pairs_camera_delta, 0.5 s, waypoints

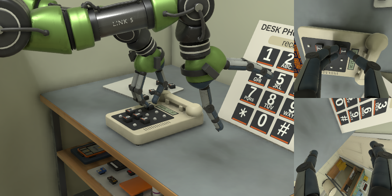R 199 1 907, 73 56 40, 65 -75 -12, 126, tips 0 -75 146, 12 74 147, -12 74 147. L 7 6 1217, 0 94 34, 82 -19 55, 21, tips 0 19 145, 12 -19 146, -12 -19 146. Base. Camera 1339, -3 -93 -35

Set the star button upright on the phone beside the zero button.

R: position x=+0 y=+0 z=+0 thumb thumb_x=+0 thumb_y=+0 thumb_z=+0 index index_x=+0 index_y=+0 index_z=+0 middle middle_x=+0 middle_y=+0 middle_z=+0 | L: position x=+13 y=-55 z=+53 rotation rx=+1.4 ry=-2.1 rz=-22.7 grip=+3 thumb thumb_x=+0 thumb_y=+2 thumb_z=+1 index index_x=+0 index_y=+0 index_z=+0 middle middle_x=+0 middle_y=+0 middle_z=+0 | base forward=+0 left=+0 turn_left=+0.0
